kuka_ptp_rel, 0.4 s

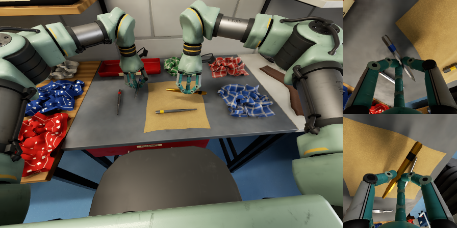R joints 102 25 -94 87 -111 116 38, 506 -108 852, -15 2 -99, -96 24 15, 8, tips 0 -17 146, 6 7 143, -6 7 143. L joints 100 20 -97 73 -115 109 -80, 588 114 828, 0 0 -100, -12 -99 0, 6, tips 0 15 145, 6 -7 142, -6 -7 142. Torso joints 182. Base. Head -5 51. Camera 102 -6 1212, 62 -5 -78, -8 -100 0

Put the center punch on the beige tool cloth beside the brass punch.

R: PTP_REL {A1 -0.93, A2 -2.73, A3 -0.48, A4 -0.43, A5 2.76, A6 1.05, A7 -6.16}
R: GRIP(0.0)
L: GRIP(0.0)
